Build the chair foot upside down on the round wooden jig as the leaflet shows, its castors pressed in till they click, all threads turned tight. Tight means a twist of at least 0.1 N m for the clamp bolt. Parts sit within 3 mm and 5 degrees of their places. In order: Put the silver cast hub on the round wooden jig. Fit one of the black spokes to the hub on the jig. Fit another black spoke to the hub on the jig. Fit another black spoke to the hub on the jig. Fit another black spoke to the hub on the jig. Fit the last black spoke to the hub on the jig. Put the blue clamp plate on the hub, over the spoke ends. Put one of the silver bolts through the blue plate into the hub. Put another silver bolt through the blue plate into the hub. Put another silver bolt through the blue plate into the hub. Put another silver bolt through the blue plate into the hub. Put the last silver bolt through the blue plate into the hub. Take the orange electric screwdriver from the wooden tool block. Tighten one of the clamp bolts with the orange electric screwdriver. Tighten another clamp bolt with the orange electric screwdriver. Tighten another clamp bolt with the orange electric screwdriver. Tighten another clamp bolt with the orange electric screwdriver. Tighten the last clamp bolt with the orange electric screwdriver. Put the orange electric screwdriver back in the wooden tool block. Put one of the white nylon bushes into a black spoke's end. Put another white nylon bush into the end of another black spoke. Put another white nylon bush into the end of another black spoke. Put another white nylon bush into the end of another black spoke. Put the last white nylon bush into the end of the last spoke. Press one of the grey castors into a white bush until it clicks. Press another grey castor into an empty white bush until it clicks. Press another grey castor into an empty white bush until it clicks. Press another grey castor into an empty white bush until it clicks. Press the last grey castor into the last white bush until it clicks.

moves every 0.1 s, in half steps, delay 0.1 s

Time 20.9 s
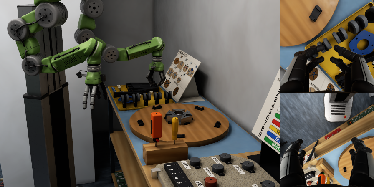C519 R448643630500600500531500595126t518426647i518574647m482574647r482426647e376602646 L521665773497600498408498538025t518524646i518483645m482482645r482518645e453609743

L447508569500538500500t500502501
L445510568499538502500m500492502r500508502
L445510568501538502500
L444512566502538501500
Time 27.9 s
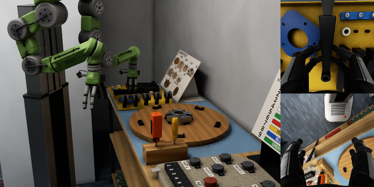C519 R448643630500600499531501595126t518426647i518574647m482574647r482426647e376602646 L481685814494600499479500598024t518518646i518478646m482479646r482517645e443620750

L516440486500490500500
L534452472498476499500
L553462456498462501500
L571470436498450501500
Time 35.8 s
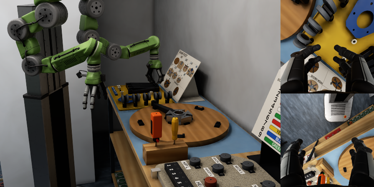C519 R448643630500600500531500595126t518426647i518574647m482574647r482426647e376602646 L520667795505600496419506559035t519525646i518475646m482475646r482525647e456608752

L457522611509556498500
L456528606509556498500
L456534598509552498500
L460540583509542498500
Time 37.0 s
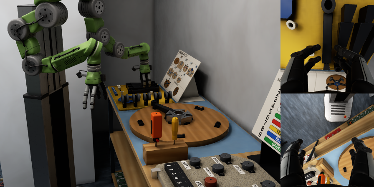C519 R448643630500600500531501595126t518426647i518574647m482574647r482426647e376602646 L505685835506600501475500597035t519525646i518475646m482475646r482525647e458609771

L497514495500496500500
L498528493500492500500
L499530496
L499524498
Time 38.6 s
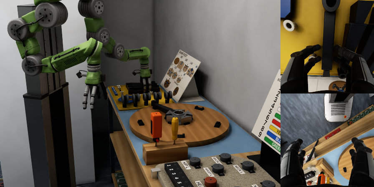C519 R448643630500600499531501595126t518426647i518574647m482574647r482426647e376602646 L506691832506600501475500597035t519526646i518475646m482475646r482526647e458611770

hold
hold
L501502498500504500500
L501506498500506500500
hold
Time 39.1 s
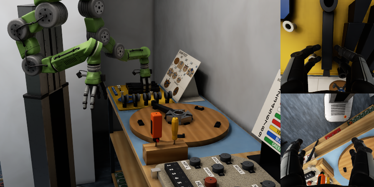C519 R448643630500600499531501595126t518426647i518574647m482574647r482426647e376602646 L506692832506600501477500597035t519525646i518475646m482475646r482526647e458611770

hold
L498498499
hold
Lt500498500i500502500m500502500r500497500
L498500499t500495500i500504500m500504500r500495500
Li500504500r500495500
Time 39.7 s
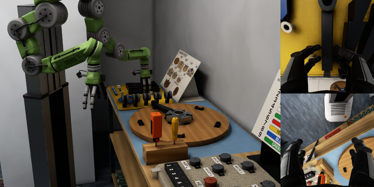C519 R448643630500600499531501595126t518426647i518574647m482574647r482426647e376602646 L506692832506600501478500598033t519524646i518476646m482476646r482524647e458611771

L499500498t500495500i500504500m500499500r500499500
Lt500495498i500507498m500507498r500491497
Lt500484493i500524490m500525490r500474489
Lt500474487i500538480m500539480r500460479
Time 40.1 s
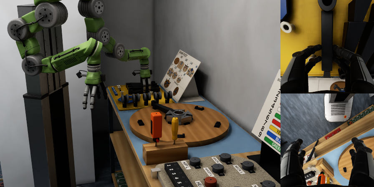C519 R448643630500600499531501595126t518426647i518574647m482574647r482426647e376602646 L506692832506600501478500598026t519520646i518478646m482477646r482522647e458611770

Lt500471485i500541476m500542476r500457475
Lm500541477
Li500540477
Lr500458476
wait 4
L498496499
hold
hold
hold
L499478498
L499458498
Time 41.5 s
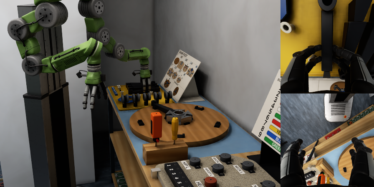C519 R448643630500600499531501595126t518426647i518574647m482574647r482426647e376602646 L505693832506600501478500598023t519519645i518479646m482479645r482521646e458611770

L501442496
L506436491e500496494
L520442478e504498491
L535452462e510498484
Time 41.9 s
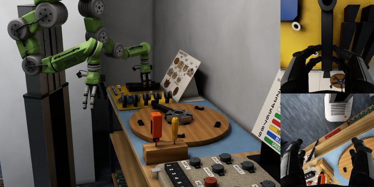C519 R448643630500600499531501595126t518426647i518574647m482574647r482426647e376602646 L506682831506600501478500598023t519519645i518479646m482479645r482521646e457610768

L553460441
L563466424
L569470411
L569472400
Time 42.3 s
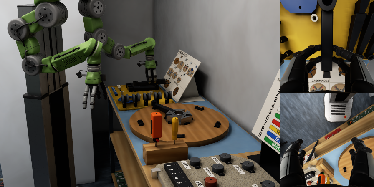C519 R448643630500600499531501595126t518426647i518574647m482574647r482426647e376602646 L516673820506600502478500598023t519519645i518479646m482479645r482521646e460610763

L565476393
L558480389
L552482388
L549484385
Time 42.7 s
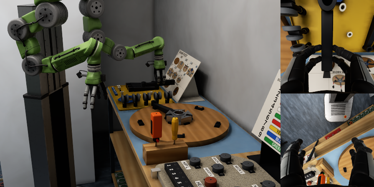C519 R448643630500600499531501595126t518426647i518574647m482574647r482426647e376602646 L530668797505600502478499598023t519519645i518479645m482479645r482521646e462610754

L538486378
L530488376
L522490376
L514492374
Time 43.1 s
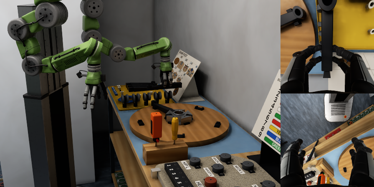C519 R448643630500600499531501595126t518426647i518574647m482574647r482426647e376602646 L539666772505600502478499598023t519519645i518479645m482479645r482521646e463609745

L506492373498498499500
L500494374
L492494374
L485496374
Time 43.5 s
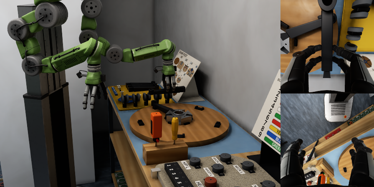C519 R448643630500600499531501595126t518426647i518574647m482574647r482426647e376602646 L540664741506600502477499597023t519519645i518479645m482479645r482521646e460609735

L475498374e483504469
L466502375e480508472
L459504382
L452506384
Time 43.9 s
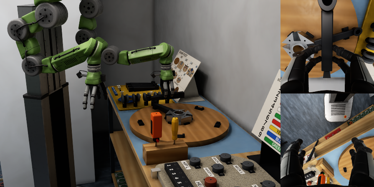C519 R448643630500600500531501595126t518426647i518574647m482574647r482426647e376602646 L536664718506600502477499597023t519519645i518479645m482479645r482521646e456610730

L446510391
L441514402
L445518417
L455522436
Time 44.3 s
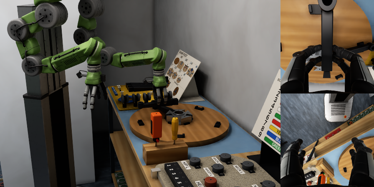C519 R448643630500600500531501595126t518426647i518574647m482574647r482426647e376602646 L525667695506600502477499597023t519519645i518479645m482479645r482521646e451610726

L469528461
L481532478
L491520494
L498506499
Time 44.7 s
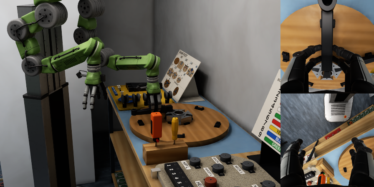C519 R448643630500600500531500595126t518426647i518574647m482574647r482426647e376602646 L517673685506600502477500597023t519519645i518479645m482479645r482521646e448611724

hold
L498498501
hold
L499500504
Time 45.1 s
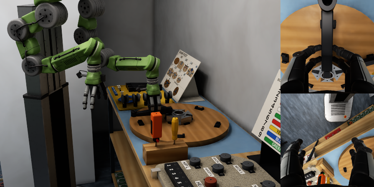C519 R448643630500600500531500595126t518426647i518574647m482574647r482426647e376602646 L517674685506600501477500597023t519519645i518479645m482479645r482521646e448612724

L499502504
L499504504
L499506502
L499508502
